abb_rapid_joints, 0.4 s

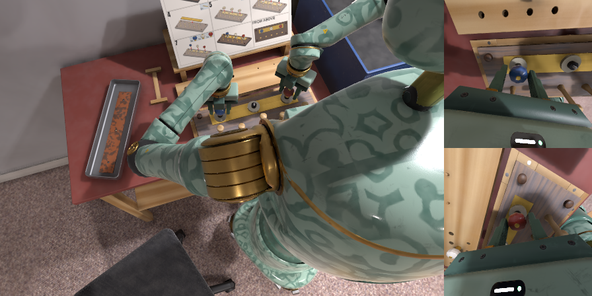R joints 97 10 -124 100 -114 66 -58, 392 -31 67, 1 1 -100, -74 -67 -1, 43. L joints 34 40 -47 116 94 -129 88, 377 210 67, 0 1 -100, -21 -98 -1, 44. Torso joints 368. Base. Camera -84 284 865, 38 -6 -92, -22 -98 -3
T_ROB_R: MoveAbsJ [96.7,9.8,-124.2,100.1,-114.0,65.6,-57.8], vmax, fine, tool0;
T_ROB_R: g_MoveTo 42.8;
T_ROB_L: MoveAbsJ [33.5,39.9,-47.3,116.2,94.1,-128.7,88.1], vmax, fine, tool0;
T_ROB_L: g_MoveTo 43.6;
Set_torso [367.8];
Set_base [0.0,0.0,0.0];

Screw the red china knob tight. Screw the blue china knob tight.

T_ROB_R: MoveAbsJ [96.9,9.9,-124.4,100.1,-113.6,65.2,-60.4], vmax, fine, tool0;
T_ROB_R: g_MoveTo 2.8;
T_ROB_L: MoveAbsJ [33.1,39.4,-46.7,116.1,94.2,-129.5,90.7], vmax, fine, tool0;
T_ROB_L: g_MoveTo 3.6;
Set_base [-0.1,0.0,0.0];
